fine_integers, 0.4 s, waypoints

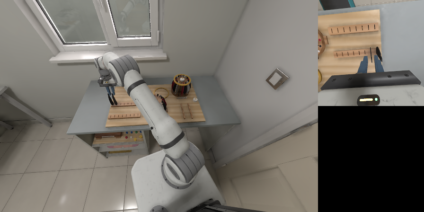R 678 245 153, -19 6 -98, 28 96 0, 19. Base. Head -20 52. Camera -5 124 760, 58 -22 -78, -35 -94 0
67819,24545,15333,-4198,-29185,-447,1887,0,0,0,-3548,9018

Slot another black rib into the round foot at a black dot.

67749,24358,14333,-4242,-29193,-495,0,-36,0,0,-3544,9017
